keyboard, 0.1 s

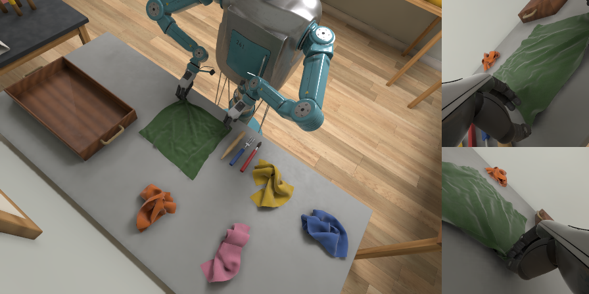R -74 967 805, -13 98 -17, -58 -21 -78, 0, tips 16 43 122, 21 56 124, 5 57 123. L 163 943 649, -3 100 -4, 72 5 69, 37, tips 15 -21 124, 21 -73 125, 4 -74 126. Base. Camera 1792, 10 87 48, 99 -12 0

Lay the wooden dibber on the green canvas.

L> r7 s4 i1 e1 l1
